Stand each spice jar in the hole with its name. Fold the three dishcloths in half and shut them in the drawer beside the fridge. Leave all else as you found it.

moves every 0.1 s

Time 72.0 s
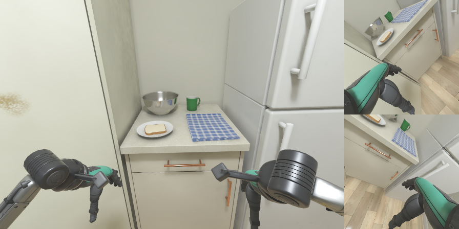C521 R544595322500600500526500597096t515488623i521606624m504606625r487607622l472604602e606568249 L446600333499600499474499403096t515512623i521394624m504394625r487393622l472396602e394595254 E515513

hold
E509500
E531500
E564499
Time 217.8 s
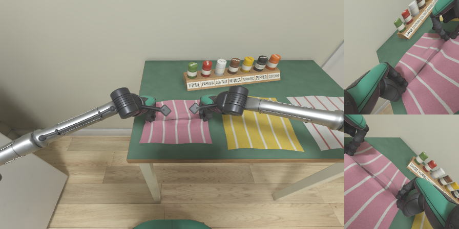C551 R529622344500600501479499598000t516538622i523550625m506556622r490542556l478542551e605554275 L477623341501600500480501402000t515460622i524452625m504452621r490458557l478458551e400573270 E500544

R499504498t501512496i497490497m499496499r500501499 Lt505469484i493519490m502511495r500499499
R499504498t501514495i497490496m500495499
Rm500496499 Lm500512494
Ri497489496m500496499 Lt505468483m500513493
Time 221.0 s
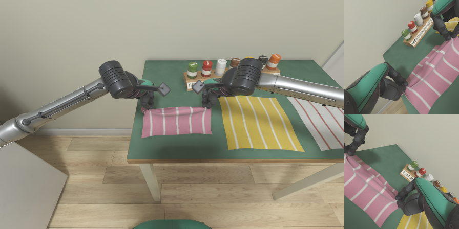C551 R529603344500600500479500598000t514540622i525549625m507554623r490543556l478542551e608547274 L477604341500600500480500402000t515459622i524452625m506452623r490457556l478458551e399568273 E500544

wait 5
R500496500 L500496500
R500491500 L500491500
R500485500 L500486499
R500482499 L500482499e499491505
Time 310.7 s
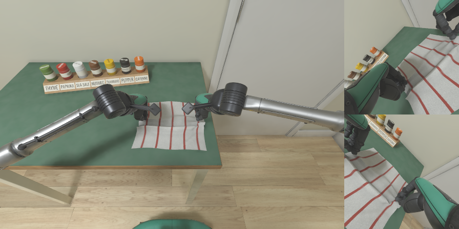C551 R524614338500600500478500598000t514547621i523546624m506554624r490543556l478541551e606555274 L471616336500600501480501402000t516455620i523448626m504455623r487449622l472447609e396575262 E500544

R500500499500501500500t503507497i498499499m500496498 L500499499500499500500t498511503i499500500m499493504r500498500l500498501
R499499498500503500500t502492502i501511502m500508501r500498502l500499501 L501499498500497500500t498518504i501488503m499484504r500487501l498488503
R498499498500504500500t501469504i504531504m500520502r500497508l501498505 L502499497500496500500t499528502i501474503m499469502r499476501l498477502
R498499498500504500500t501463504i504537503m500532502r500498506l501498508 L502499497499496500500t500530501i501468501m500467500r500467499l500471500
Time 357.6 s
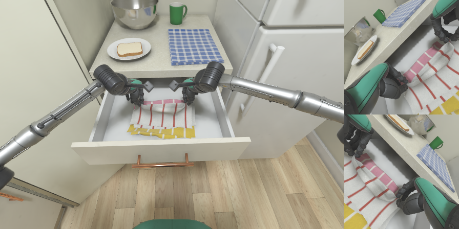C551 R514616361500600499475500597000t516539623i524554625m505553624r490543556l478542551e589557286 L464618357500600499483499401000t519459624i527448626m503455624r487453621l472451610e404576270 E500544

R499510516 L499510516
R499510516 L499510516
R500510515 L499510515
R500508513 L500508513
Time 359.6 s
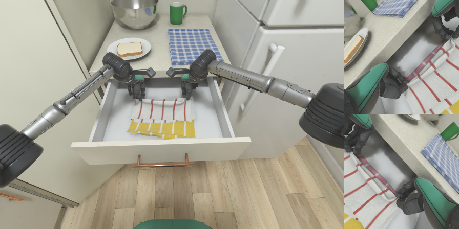C551 R514621372505599484476517596000t516539623i524554625m505552624r490543556l478542551e575556293 L463623369498599483483483403000t519459624i527448626m503455624r487453621l472451610e416573281 E500544

R501498501496500499500 L499498501496500501500
R500498501497500499500 L499498501497500501500t499476489
hold
hold
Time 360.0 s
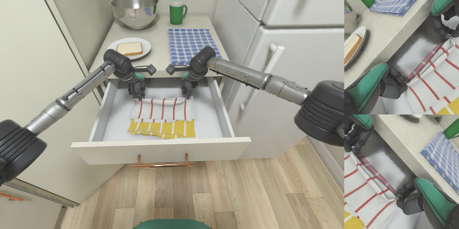C551 R514621372506598480476521595000t516539623i524554625m505552624r490543556l478542551e572555294 L463622369497598479484479404000t519459624i527448626m503455624r487453621l472451610e418571282 E500544

hold
hold
hold
L499500500
hold
L499499500
L499499500
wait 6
R500500500t500512496i498495498m501497498r500500501l500499501 L501500500t498482492i493514494m501501498r500497501l499497500
Rt499498500i499505500m501507501r500499504l500500503 Lt497499498i495500499m500488501r499488501l498491501
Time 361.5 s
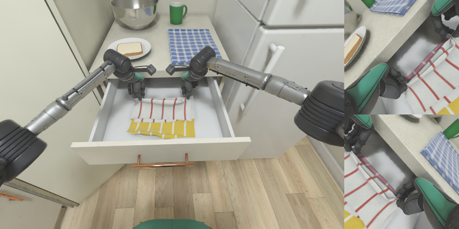C551 R514621372506598480476521595000t516539623i524555625m506553624r490543556l478542551e572555294 L463622369497598479484479404000t518459623i524446627m504454624r487451622l472449609e418571282 E500544

R499500500t499486501i500515500m501517501r500497509l501498507 Lt496515500i496485499m500480501r499479501l499479501
Rt499482501i500516500m500518501r500498505l501499504 L500499500t497520501i498482499m500477501r500483500l501477500
R499499499t499484501i500513500 Lt498520502i498481499m501483500r501491499l502484499
Rr500500502l500500502 Lt500510501i499491500r501492499
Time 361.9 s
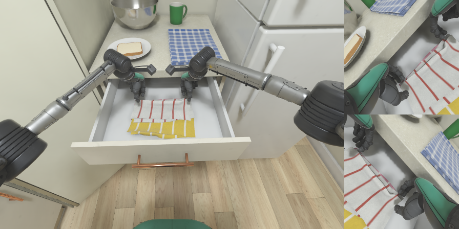C551 R514621372506598480476521595034t515523624i524571625m506571625r490541562l478540556e572555294 L463622369497598479484479404034t515478624i521428625m504430625r487433622l472426610e418571283 E500544

Rl500500502 Lt500503500m500497500
hold
Rr500500502 Li500501500
Rl500499501
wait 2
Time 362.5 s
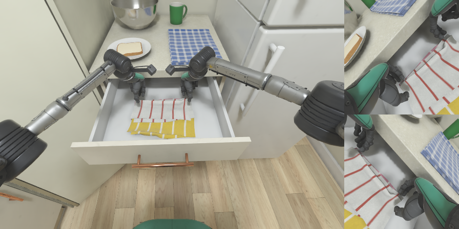C551 R514621372506598480476521595036t515521624i524572625m506572625r490540566l478539559e572555294 L463622369497598480484479404036t515479624i521428626m504428625r488428621l472426610e418571283 E500544

R500494500501500501500l501500501 L500493499502500500500
R500487499503500501500 L500486499504500499500r500499501
R502479498505500502500 L500480499505500499500
R503475497506500502500 L498475498506500499500
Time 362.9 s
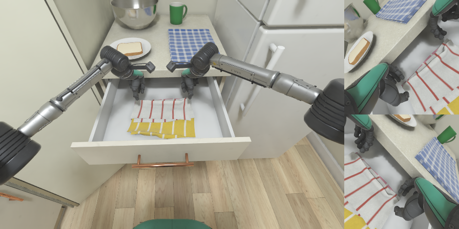C551 R515614372504599486476515596036t515521624i524572625m506572625r490540566l479539560e576553293 L463616369498599485484485402036t515479624i521428626m504428625r488429622l472426610e415571281 E500544

R505473494507500502500 L496471494507500499500
R507471490506500502500 L493470490506500499500
R510472486505500502500 L492472486505500499500r500500499e479494490
R511473484504500501500 L491473484504500499500
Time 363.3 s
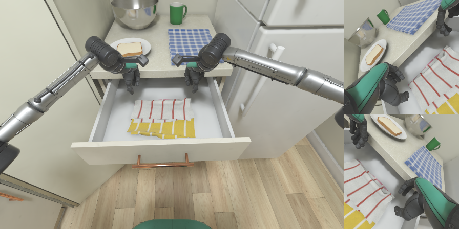C551 R518602368501600495475505597036t515521624i524572625m506572625r490540566l479539560e587550290 L460604365499600495484495401036t515479624i521428626m504428625r488427622l472426610e407570277 E500544

R511476484503500501500 L491476484503500500500
R509479485503500501500 L491479486503500500500
R507483489 L493483490503501499500
R505488493501500500500 L495488493
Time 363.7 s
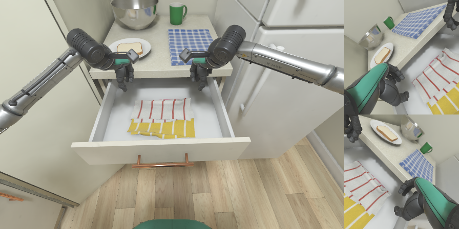C551 R522594363500600499475500597036t515521624i524572625m506572625r490540566l479539560e595547286 L456595360500600500483500401036t515479624i521428626m504428625r488427621l472426610e400568273 E500544

R502494496 L498494496500500500500
hold
L500499500
R500500500
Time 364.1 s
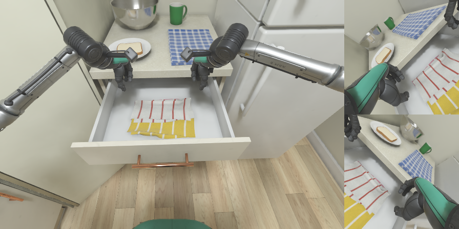C551 R522593362500600500475500597036t515521624i524572625m506572625r490540566l479539560e596546285 L456594359500600500483500401036t515479624i521428626m504428625r488427621l472426610e399568272 E500544

Rt500497500i500503500m500504500 L500500499501500500500t500498500i500504499m500502500r500502500l500502500
R502499498t500491500i500509500m500509500 L499500497503500499500t500492500i500509499m500508500r500508500l500507500
R504498496t500486500i500514500m500514500 L499500494506499499500t500489500i500511500m500511500r500511500l500511500
R506496493t500485500i500515500m500515500 L498500490510499499500t500497500i500501500m501500500r500506500l500506500
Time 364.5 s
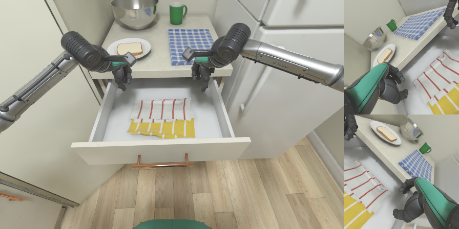C551 R523593361500600500475500597057t515511624i524583625m506583625r490540566l479539560e597546284 L456594358501600507484507402019t515471624i521437625m504437625r488436621l472434610e397569270 E500544

R508496491t500489500 L498500487512499498500t501490498i500505499m500502499r500505500l500505500
R509495490 L498500484514498498500t500498500i500502500m500503500
R510495489 L498501483516498498500m500504500
R510495489 L498501483516499498500i500499501m500501501
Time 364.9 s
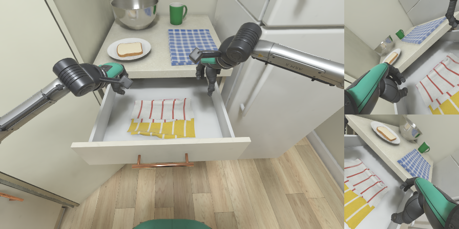C551 R527591356500600500475500597073t515503624i524590625m506591625r490540566l479539560e601545281 L455594352503596529487529405014t515468624i521439625m504438625r488439621l472437610e390571259 E500544

R510495489500501500500 L498502483516499498500t501492498i500504499m500501499
R510495489 L498502484517498497500t500499500i500501500m500501500
R510495490 L498502483516498497500t500495499i500504499m500502500e489501472
R510495490 L498502483516498498500t501490497i500506498m500504499
